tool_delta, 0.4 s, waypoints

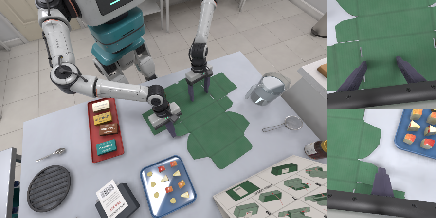R 20 706 236, 25 94 -25, -86 10 -50, 0. L 171 718 466, 14 96 -23, -85 0 -53, 89. Base. Camera 1496, -3 88 47, 100 4 0

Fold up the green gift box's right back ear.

R509474477519500507501 L496500511500499500501 B500500500
